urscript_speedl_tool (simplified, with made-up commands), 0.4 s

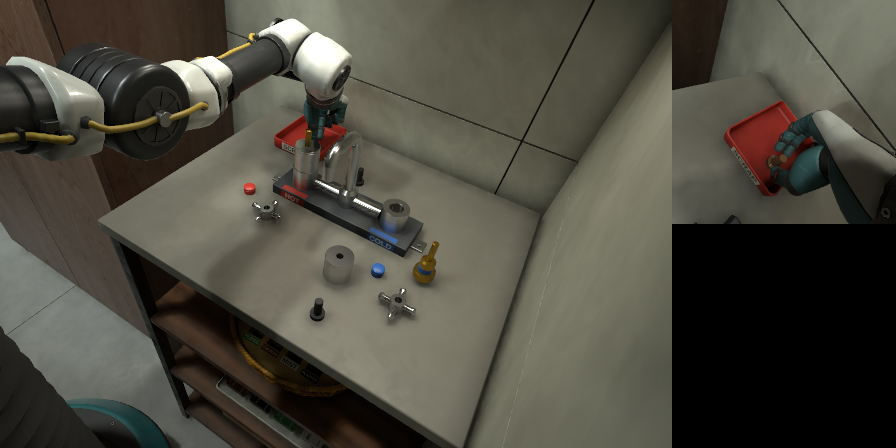R 9 462 718, 0 100 -1, 12 1 99, 19, tips 15 30 124, 24 64 125, 7 64 125, -10 40 65, -22 39 57. Base. Camera 500, 8 70 71, 99 -11 0

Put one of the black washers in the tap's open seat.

speedl(in_tool([0.001, -0.001, -0.014, 0.00, 0.00, 0.00]), a=5)
rq_move(204)
set_thumb([0.000, 0.000, 0.000])
set_index([0.000, 0.000, 0.000])
set_middle([0.000, 0.000, 0.000])
set_ring([0.000, 0.000, 0.000])
set_little([-0.001, 0.000, 0.004])
set_base([0.000, 0.000, 0.000])
